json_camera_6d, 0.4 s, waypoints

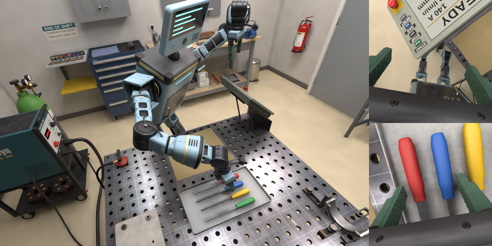R 202 276 867, 31 68 66, 35 56 -75, 75. L 270 -372 995, 8 77 63, -54 56 -63, 110. Base. Camera 807, -8 -77 -63
{"right": {"position": [0.202, 0.276, 0.867], "rotation": [0.883, -0.465, 0.064, 0.352, 0.564, -0.747], "gripper": 0.075}, "left": {"position": [0.270, -0.372, 0.995], "rotation": [0.837, 0.292, -0.463, -0.542, 0.561, -0.626], "gripper": 0.110}, "base": [0.000, 0.000, 0.000]}

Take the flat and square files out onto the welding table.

{"right": {"position": [0.202, 0.282, 0.872], "rotation": [0.883, -0.465, 0.064, 0.351, 0.564, -0.748], "gripper": 0.049}, "left": {"position": [0.271, -0.372, 0.995], "rotation": [0.837, 0.292, -0.463, -0.542, 0.561, -0.626], "gripper": 0.110}, "base": [0.000, 0.000, 0.000]}
